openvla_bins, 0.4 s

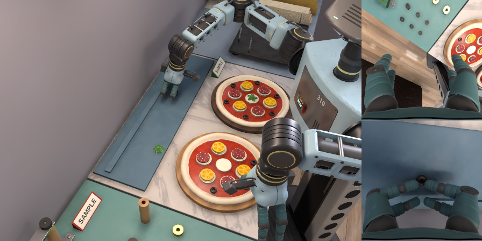R -40 -106 1393, -19 63 75, -28 70 -66, 9, tips 19 -13 109, 19 12 109, -19 11 108, -19 -11 108. L 166 189 779, -2 68 73, -22 -72 66, 112, tips 19 66 131, 19 -66 131, -19 -66 131, -19 66 131. Base. Camera 964, 2 -68 -73

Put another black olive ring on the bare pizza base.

128 121 119 128 128 128 14 128 128 128 128 128 128 128 128 128 128 128 128 128 128 128 128 128 128 255 128 128 128 128 128 128 128 128 128 128 128 128 128 128 128
